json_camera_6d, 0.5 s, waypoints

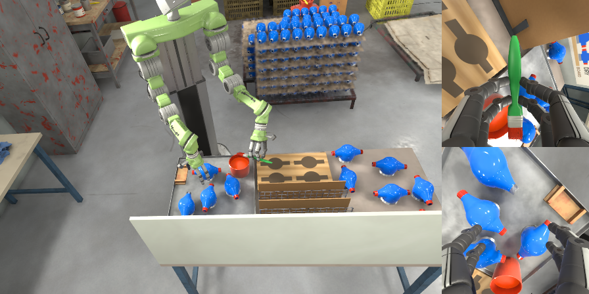R -118 136 1597, 13 67 73, -60 -54 59, 112, tips 18 -64 147, 18 64 147, -18 63 147, -18 -64 147. L 187 56 1585, -9 97 22, -60 13 -79, 12, tips 18 12 146, 18 -16 146, -18 -11 145, -18 11 145. Base. Camera 1396, -12 -68 -73
{"right": {"position": [-0.118, 0.136, 1.597], "rotation": [-0.790, 0.516, -0.332, -0.600, -0.536, 0.594], "gripper": 0.112, "thumb": [0.018, -0.064, 0.147], "index": [0.018, 0.064, 0.147], "middle": [-0.018, 0.063, 0.147], "ring": [-0.018, -0.064, 0.147]}, "left": {"position": [0.187, 0.056, 1.585], "rotation": [0.797, 0.205, -0.568, -0.598, 0.126, -0.792], "gripper": 0.012, "thumb": [0.018, 0.012, 0.146], "index": [0.018, -0.016, 0.146], "middle": [-0.018, -0.011, 0.145], "ring": [-0.018, 0.011, 0.145]}, "base": [0.000, 0.000, 0.000]}

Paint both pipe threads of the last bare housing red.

{"right": {"position": [-0.151, 0.176, 1.544], "rotation": [-0.499, 0.677, -0.541, -0.857, -0.295, 0.422], "gripper": 0.112, "thumb": [0.018, -0.065, 0.146], "index": [0.018, 0.064, 0.147], "middle": [-0.018, 0.064, 0.147], "ring": [-0.018, -0.064, 0.147]}, "left": {"position": [0.187, 0.056, 1.585], "rotation": [0.795, 0.197, -0.574, -0.602, 0.132, -0.788], "gripper": 0.000, "thumb": [0.018, -0.020, 0.126], "index": [0.017, 0.030, 0.114], "middle": [-0.018, 0.032, 0.112], "ring": [-0.018, -0.031, 0.114]}, "base": [0.000, 0.000, 0.000]}
